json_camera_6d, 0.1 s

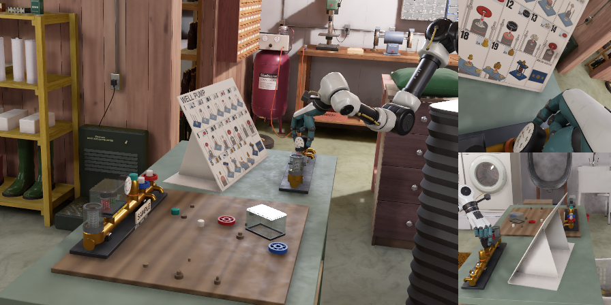R 238 -39 1920, -5 96 28, -61 -25 75, 29, tips 15 17 125, 14 77 125, 6 45 62, -10 43 56, -22 42 51. Base. Camera 1482, 4 -96 -28
{"arm": {"position": [0.238, -0.039, 1.920], "rotation": [-0.793, 0.134, -0.594, -0.607, -0.251, 0.754], "gripper": 0.029, "thumb": [0.015, 0.017, 0.125], "index": [0.014, 0.077, 0.125], "middle": [0.006, 0.045, 0.062], "ring": [-0.010, 0.043, 0.056], "little": [-0.022, 0.042, 0.051]}, "base": [0.000, 0.000, 0.000]}

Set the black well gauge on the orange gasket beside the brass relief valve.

{"arm": {"position": [0.237, -0.038, 1.919], "rotation": [-0.683, 0.179, -0.708, -0.729, -0.222, 0.648], "gripper": 0.035, "thumb": [0.015, 0.011, 0.125], "index": [0.014, 0.082, 0.125], "middle": [0.007, 0.045, 0.064], "ring": [-0.010, 0.042, 0.057], "little": [-0.021, 0.041, 0.052]}, "base": [0.000, 0.000, 0.000]}
